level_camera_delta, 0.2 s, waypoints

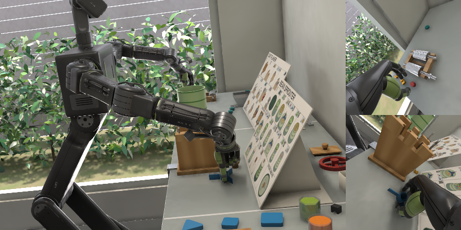R 93 569 1328, 0 100 1, 11 -1 99, 29, tips 15 17 124, 15 77 125, 6 43 74, -10 40 66, -21 39 60. L 21 501 2399, -1 100 -1, -58 -1 -82, 31, tips 15 -24 124, 23 -70 126, 6 -69 125, -10 -40 66, -21 -39 60. Base. Camera 583, -3 26 97, 99 13 0

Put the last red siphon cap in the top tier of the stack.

R500500499500501500501t500500501i500500500m500500500r500500499l501500499 L500505512501497500499t500499500i500500500m500501500l500500500 B500500500
